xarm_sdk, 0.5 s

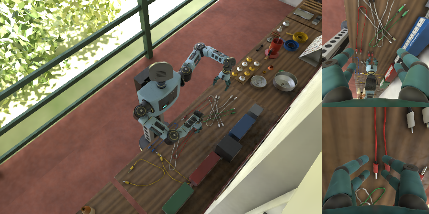R 325 97 855, 0 -6 -100, -100 -9 0, 26, tips 19 -21 131, 19 21 131, -19 21 131, -19 -21 131. L 300 412 1135, 4 -25 -97, 98 17 0, 88, tips 19 52 131, 19 -52 131, -19 -52 131, -19 52 131. Base. Camera 775 -660 2594, -40 35 -85, 71 70 -5
right.set_servo_cartesian([325.2, 97.0, 855.4, 179.9, -3.2, -84.8])
right.set_gripper_position(198)
right.move_thumb(18.6, -21.0, 131.1)
right.move_index(18.6, 21.2, 130.8)
right.move_middle(-18.6, 20.6, 131.0)
right.move_ring(-18.6, -20.6, 130.9)
left.set_servo_cartesian([299.7, 411.7, 1134.9, -179.8, 14.9, 100.0])
left.set_gripper_position(668)
left.move_thumb(18.6, 52.0, 131.4)
left.move_index(18.6, -52.0, 130.9)
left.move_middle(-18.6, -52.0, 130.9)
left.move_ring(-18.6, 51.7, 131.0)
base.move(0.0, 0.0, 0.0)

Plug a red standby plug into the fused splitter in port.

right.set_servo_cartesian([324.7, 95.9, 848.1, 180.1, -3.0, -84.8])
right.set_gripper_position(201)
right.move_thumb(18.6, -20.8, 131.3)
right.move_index(18.6, 22.2, 130.9)
right.move_middle(-18.6, 21.1, 131.0)
left.set_servo_cartesian([299.5, 411.8, 1134.9, -179.8, 14.9, 100.1])
left.set_gripper_position(672)
left.move_thumb(18.6, 52.3, 131.4)
left.move_index(18.6, -52.3, 130.9)
left.move_middle(-18.6, -52.4, 130.8)
left.move_ring(-18.6, 52.3, 130.9)
